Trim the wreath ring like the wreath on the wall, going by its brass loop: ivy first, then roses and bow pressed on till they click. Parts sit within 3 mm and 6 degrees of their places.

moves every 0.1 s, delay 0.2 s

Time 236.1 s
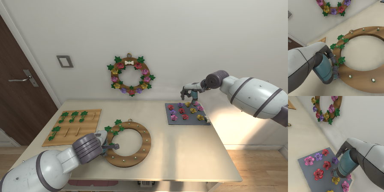C538 R575632407500600500450500586034t521520653i522595654m508554593e645575287 L447658336499600500527500404001t524458633i527428635m508446588e361618243 E500538

L501510499
L500508500
L499505501
hold
L500501500
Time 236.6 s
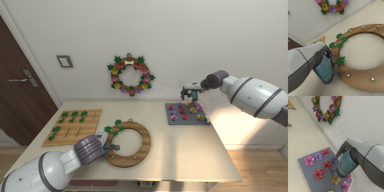C538 R575632407500600500450500586034t521520653i522595654m508554593e645575287 L447661336499600499527499404001t524458633i527428635m508446588e362619242 E500538

L499501499
L500501499
L501501499
L502501500
hold
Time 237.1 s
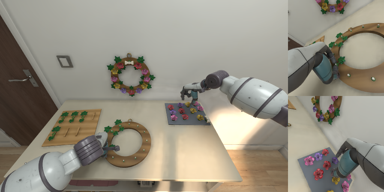C538 R575632407500600500450500586034t521520653i522595654m508554593e645575287 L447662336499600499527499404001t524458633i527428635m508446588e362619242 E500538

L501502500
L500502500
hold
hold
hold
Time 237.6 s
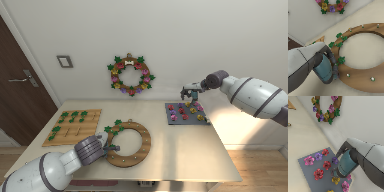C538 R575632407500600500450500586034t521520653i522595654m508554593e645575287 L447662336499600499527500404001t524458633i527428635m508446588e362619242 E500538

Lt500499500i500500501
Lt500501500i500499500
hold
Lt500502500i500498500
Lt500502500
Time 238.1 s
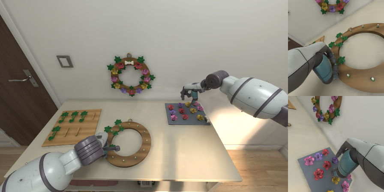C538 R575632407500600500450500586034t521520653i522595654m508554593e645575287 L447662336499600499527500404001t524458633i527427635m508446588e362619242 E500538

Lt500503500i499497500
Lt500502500
Lt500501500
Lt500499500i500499500m500500501
Lt500499500m500500502
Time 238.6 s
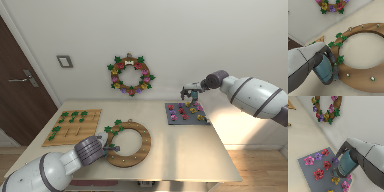C538 R575632407500600500450500586034t521520653i522595654m508554593e645575287 L447662336499600499527499404006t524461633i526424635m508446588e362619242 E500538

hold
hold
L500499501500501500500m500500501
Lm500500502
L500499501m500500502
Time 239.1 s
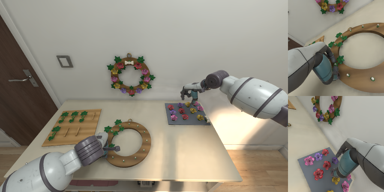C538 R575632407500600500450500586034t521520653i522595654m508554593e645575287 L447662336499600499527499404006t524461633i526423635m508446590e362619242 E500538

Lm500500502
hold
Lm500500501
hold
Lt500497500i500503500
Lt500495500i500504500
Li500505500
Lt500497500i500505500
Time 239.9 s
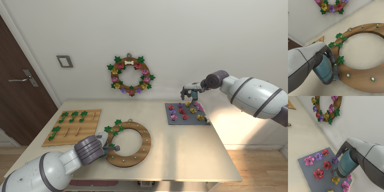C538 R575632407500600500450500586034t521520653i522595654m508554593e645575287 L447662336499600499526499403005t524460633i526424635m509446593e362619242 E500538

Lt500500499i500501499
Lm500500498
Lm500500497
Lt500498500i500502500m500500497
Lm500500497
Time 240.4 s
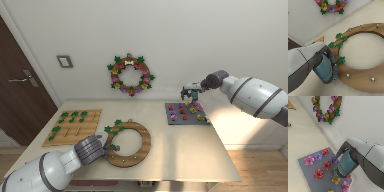C538 R575632407500600500450500586034t521520653i522595654m508554593e645575287 L447662336499600499526499403001t524458633i527427635m509446592e362619242 E500538

hold
hold
L500499499500499500500
hold
L500500500500499500500
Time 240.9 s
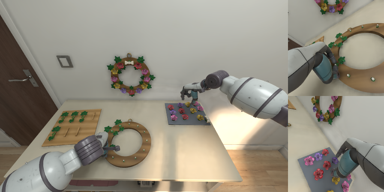C538 R575632407500600500450500586034t521520653i522595654m508554593e645575287 L447662336499600499526499403001t524458634i527427636m509446588e362619242 E500538

L500501501
hold
L499500499e497497501
L500500498
L501500498
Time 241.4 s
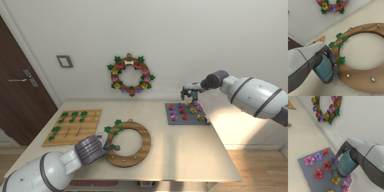C538 R575632407500600500450500586034t521520653i522595654m508554593e645575287 L447662336499600499527499404001t524458634i527427636m509446588e362619242 E500538

L502501500
L502501501
L500501501
hold
L499501500
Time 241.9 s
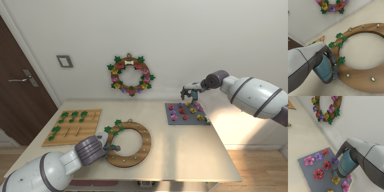C538 R575632407500600500450500586034t521520653i522595654m508554593e645575287 L448662336499600499527499404001t524457634i527427636m509446588e362619242 E500538

hold
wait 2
Lt500501500i500500501
Li500499500
hold
Lt500502500i500498500
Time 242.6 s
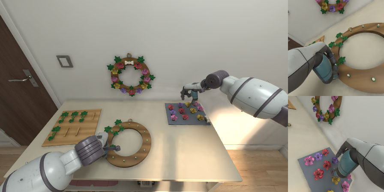C538 R575632407500600500450500586034t521520653i522595654m508554593e645575287 L447662336499600499527499404001t524458634i527427636m509446588e362619242 E500538

Li499497500
Lt500503500i499495500
Lt500502500
Lt500501500i499497500
hold
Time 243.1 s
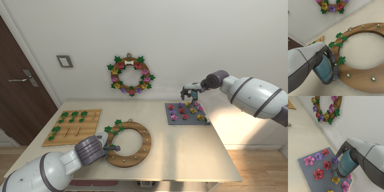C538 R575632407500600500450500586034t521520653i522595654m508554593e645575287 L447662336499600499527499404005t523460634i526424635m509446588e362619242 E500538

Li500499501
hold
hold
hold
hold
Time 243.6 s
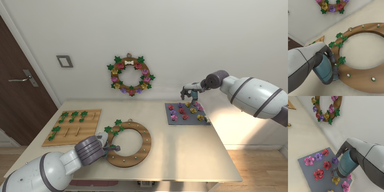C538 R575632407500600500450500586034t521520653i522595654m508554593e645575287 L447662336499600499527499404007t523461634i526422636m509446588e362619242 E500538

Li499500500
L499497500
L499490501
L490483507500497500500m500500501
L476481515500491500500i500500499m500500503
L460485525500486500500m500500504e492488505
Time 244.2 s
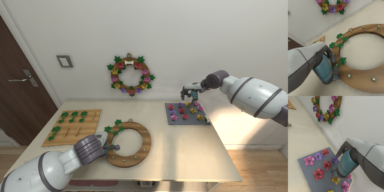C538 R575632407500600500450500586034t521520653i522595654m508554593e645575287 L447659336499600499527499404007t523461634i526422636m509446588e362619242 E500538

L449492532500483500500t501500500e492488505
L442497536500481500500m500500502e493490505
L441501537500479500500i500500501e497494506
L441500537500479501500e500495509
L441500537500479501500e502496512
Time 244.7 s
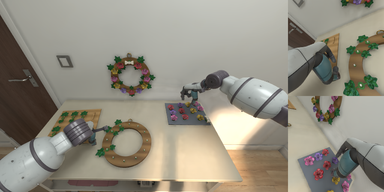C538 R575632407500600500450500586034t521520653i522595654m508554593e646575287 L424655350500600499552499415007t524461634i526422635m509446592e358614245 E500538

L440500537500480501500
L440501537501480501500
L440500537501480502500
L441501537501479502500e510499524
L441500537500479501500e511497528
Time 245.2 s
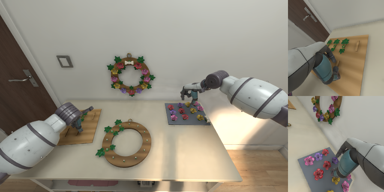C538 R575632407500600500450500586034t521520653i522595654m508554593e645575287 L394655369501600498579498439007t524461634i526422636m509446592e359612251 E500538

L441500538501479501500e512496531
L444501535501481501500
L450502532501483502500
L462503525500487502500
L476506516500492502500
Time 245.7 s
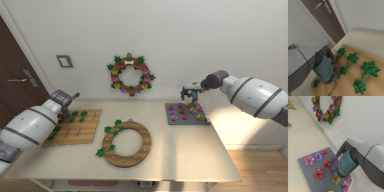C538 R575632407500600500450500586034t521520653i522595654m508554593e645575287 L364655386501600498595498470007t524461634i526422636m509446592e365611264 E500538

L488507508501496502500
hold
hold
L501500500500500500500
hold
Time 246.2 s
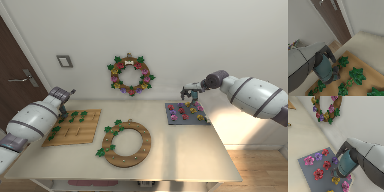C538 R575632407500600500450500586034t521520653i522595654m508554593e645575287 L355657392500600498598500480007t524461634i526422636m509446592e369610272 E500538

hold
L500505500
L501509499501499500500
L501512498501498500500
L501510499501498501500
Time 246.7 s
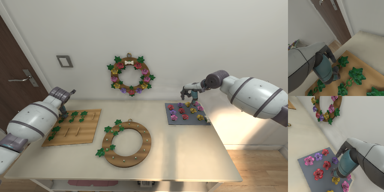C538 R575632407500600500450500586034t521520653i522595654m508554593e645575287 L355658392500600498598500480007t524461634i526422636m509446592e369610273 E500538

L500506500
hold
L500500500
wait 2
Lt500497500i501504500
Lt500495500i501506500
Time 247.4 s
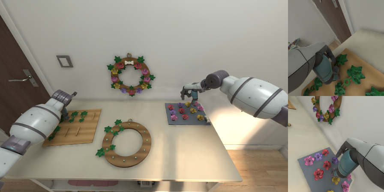C538 R575632407500600500450500586034t521520653i522595654m508554593e645575287 L356662392499600499598501482007t524461634i526422636m509446592e371612272 E500538

hold
Lt500496500i500506500
Lt500500499i500502499
Lm500500498
Lm500500497
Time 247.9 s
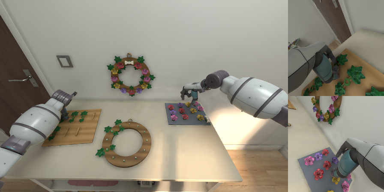C538 R575632407500600500450500586034t521520653i522595654m508554593e645575287 L355662392499600499598501482001t524458634i527427637m509446592e371612272 E500538

Lm500500497
Lt500498499i500502499m500500498
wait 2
L500493500
L502484499500501500500
L510474494500509500500e485491490
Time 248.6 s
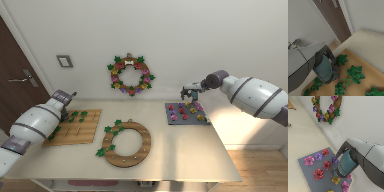C538 R575632407500600500450500586034t521520653i522595654m508554593e645575287 L356662392499600499598501482002t524459633i527427636m509446589e371612272 E500538

L521472487500518500500e477489479
L534479479500527500500
L543490473499533499500
L548499470499536499500
L548500471499537499500
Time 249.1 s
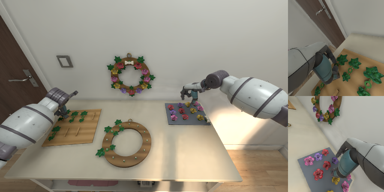C538 R575632407500600500450500586034t521520653i522595654m508554593e645575287 L365651386498600500590502456001t524459633i527427636m509446589e363608265 E500538

L548501472499537499500e474482466
L548501471499537498500
L548501471499537498500
L549501471500537498500
L549501471500537498500
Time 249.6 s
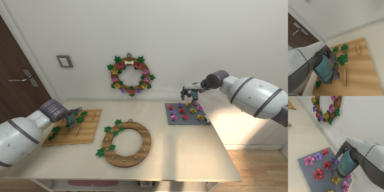C538 R575632407500600500450500586034t521520653i522595654m508554593e645575287 L389651372497600499547501411001t524459633i527428636m509446589e351602247 E500538

L549501471499537498500
L548500471499536498500
L548500471499536498500
L548501471499537499500
L548501472499537499500
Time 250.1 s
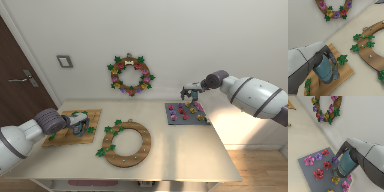C538 R575632407500600500450500586034t521520653i522595654m508554593e645575287 L414651358498600500485500401001t524458633i527428635m509446589e343593239 E500538

L548500472499537498500
L548501472499537498500
L548500472499537498500
L549501471499537499500
L549500471499536499500
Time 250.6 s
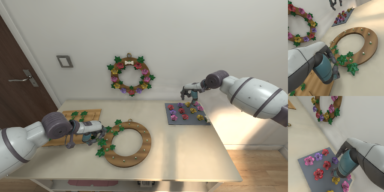C538 R575632407500600500450500586034t521520653i522595654m508554593e645575287 L438651344498600501429499429001t524458633i527428635m509446589e343590241 E500538

L549500472499536499500e518516528
L549500472499537499500
L548502473499537499500
L545508474499535500500
L539513478499531500500
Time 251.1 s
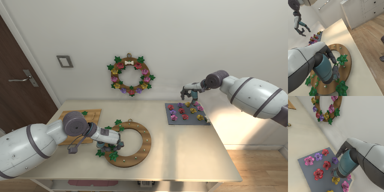C538 R575632407500600500450500586034t521520653i522595654m508554593e645575287 L462651330499600502401500485001t524458633i527428635m509446589e350597253 E500538

L526517485499522500500
L512517494499512500500
L502511499499505500500
L500504499
hold
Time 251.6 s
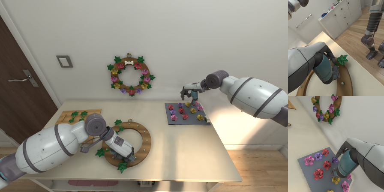C538 R575632407500600500450500586034t521520653i522595654m508554593e645575287 L475658322499600501403499524001t524458633i527428635m509446589e362607265 E500538

hold
hold
L500504500
L500508500499499500500
L500510500
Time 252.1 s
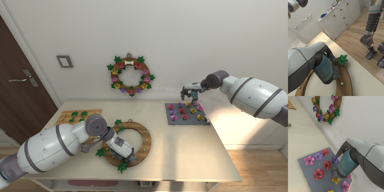C538 R575632407500600500450500586034t521520653i522595654m508554593e645575287 L476658322500600501403500525001t524458633i527428635m509446589e362607265 E500538

L500508500
hold
L501502500
hold
L500501501
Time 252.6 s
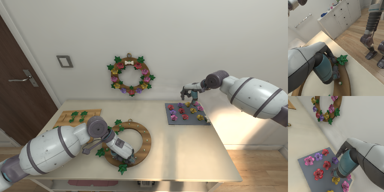C538 R575632407500600500450500586034t521520653i522595654m508554593e645575287 L476662322500600500403500524001t524458633i527428635m509446589e363608264 E500538

L499500501
L498500500
L499500499m500500499
L500501498
L501501499
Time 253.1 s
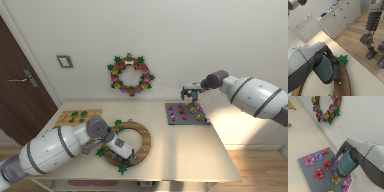C538 R575632407500600500450500586034t521520653i522595654m508554593e645575287 L475662322500600500403500524001t524458633i527428635m509446589e363608264 E500538

L501501500
hold
L500500501
L500500501
hold
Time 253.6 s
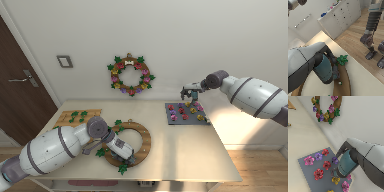C538 R575632407500600500450500586034t521520653i522595654m508554593e645575287 L476662322500600500403500524001t524458633i527428635m509446588e363609264 E500538

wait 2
Lt500501500i500501500
Li500499500
hold
Lt500502500i500498500
Lt500502500i500498500
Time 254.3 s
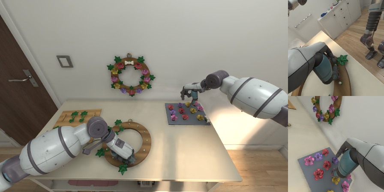C538 R575632407500600500450500586034t521520653i522595654m508554593e645575287 L476662322500600500403500524001t524459633i527428635m509446588e363609264 E500538

Lt500502500i499497500
hold
hold
hold
hold
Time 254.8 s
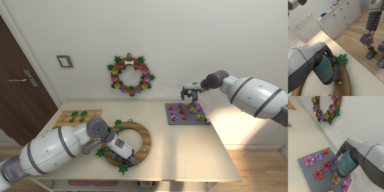C538 R575632407500600500450500586034t521520653i522595654m508554593e645575287 L476662322500600500403500524005t524461633i527425635m509446588e363609264 E500538

hold
L500500500500497499500
L500500500500494499500
L499500500500495500500i500499500m500500501
hold
Li500499500m500500503
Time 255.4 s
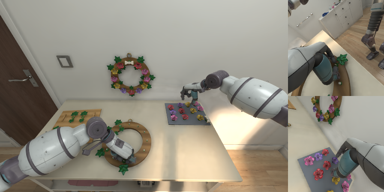C538 R575632407500600500450500586034t521520653i522595654m508554593e645575287 L476662322501600500402501520005t524461633i526424635m509446588e362609263 E500538

Lm500500503
Lm500500503
Lt500496500i500503500m500500502
Lt500495500i500505500
hold
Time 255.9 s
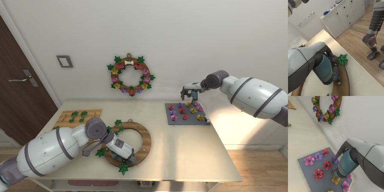C538 R575632407500600500450500586034t521520653i522595654m508554593e645575287 L475662322500600500402500518006t524461633i526423635m509446591e362608263 E500538

Lt501496500i501505500
Lt500500499i500501499
L500501500m500500498
Lm500500497
Lt500498500i500502500m500500497
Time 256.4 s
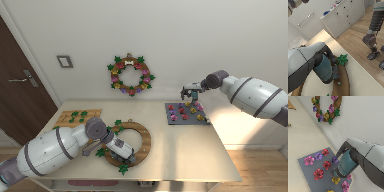C538 R575632407500600500450500586034t521520653i522595654m508554593e645575287 L475662322500600500402500518001t524458634i527427636m509446592e362608263 E500538

Lm500500498
Lm500500498
Lt501498499
hold
L500500500500503500500
L500500500500507500500
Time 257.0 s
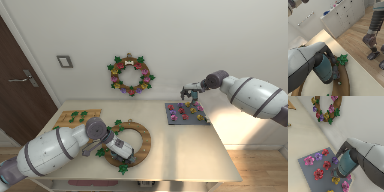C538 R575632407500600500450500586034t521520653i522595654m508554593e645575287 L475662322500600500402500518001t524458634i527427636m509446588e362608263 E500538

L500500500500506500500
hold
hold
hold
Lt500499500i500501500
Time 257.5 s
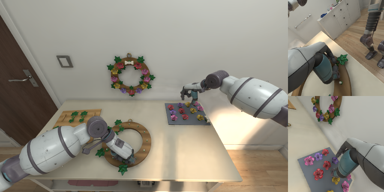C538 R575632407500600500450500586034t521520653i522595654m508554593e645575287 L475662322500600500403500525001t524458633i527427636m509446588e363609264 E500538

Lt500501500i500499500
hold
Lt500502500i500498500
Lt500502500
Lt500503500i499497500
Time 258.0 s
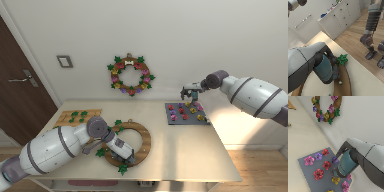C538 R575632407500600500450500586034t521520653i522595654m508554593e645575287 L475662322500600500403500525002t524459633i527426636m509446588e363609264 E500538

Lt500501500
Lt500501500
Li500499500
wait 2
L499493500i500499500
L496485502500497500500
L483481506500487500500i500499500m500500502
L468483510500475500500m500500503
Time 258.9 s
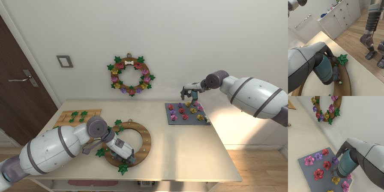C538 R575632407500600500450500586034t521520653i522595654m508554593e645575287 L475661322500600500403500525006t524461633i526423636m509446588e363608264 E500538

L456489514500467500500m500500504
L453495515500464500500
L452500515500463500500e467468461
L452501516501462500500
L452500516501462500500m500500501
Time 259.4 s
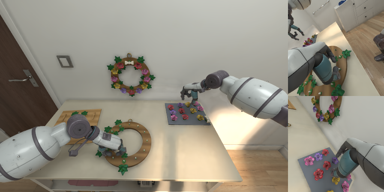C538 R575632407500600500450500586034t521520653i522595654m508554593e646575287 L460655327500600499401500483007t524461633i526422636m509446592e350598252 E500538

L452500515501462500500
L452500516501462501500
L452501516501462501500
L452501516501462501500
L452501516501462501500
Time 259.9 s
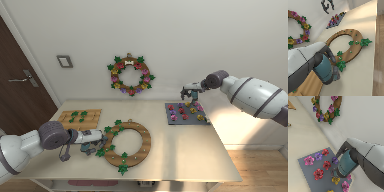C538 R575632407500600500450500586034t521520653i522595654m508554593e645575287 L435654335500600499433499426007t524461633i526422636m509446593e339584236 E500538

L452501516501463501500
L452501516500462501500
L451501516500462501500
L452501516500462502500
L452501516500462502500
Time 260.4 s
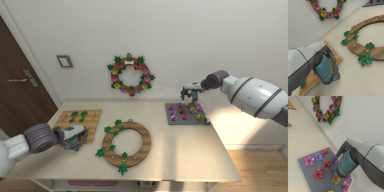C538 R575632407500600500450500586034t521520653i522595654m508554593e645575287 L411655342501600499492499400007t524461633i526422636m509446593e337581228 E500538

L452501516500462502500
L452501516500462502500
L452501515500462502500e514526515
L452501516500462502500e516526519
L452502516499462502500e519527523
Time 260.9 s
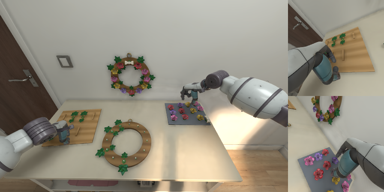C538 R575632407500600500450500586034t521520653i522595654m508554593e645575287 L387655350501600499554499416007t524461633i526422636m509446593e341590229 E500538

L454502515499463501500e521527526
L457503514499465501500e521524528
L468506511499473502500
L480507507499483502500
L491506503499492502500
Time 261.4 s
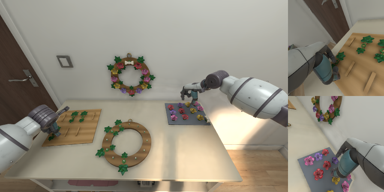C538 R575632407500600500450500586034t521520653i522595654m508554593e645575287 L363655358501600499594498465007t524461633i526422636m509446593e349602239 E500538

L497503500500497501500
hold
hold
hold
L501505500
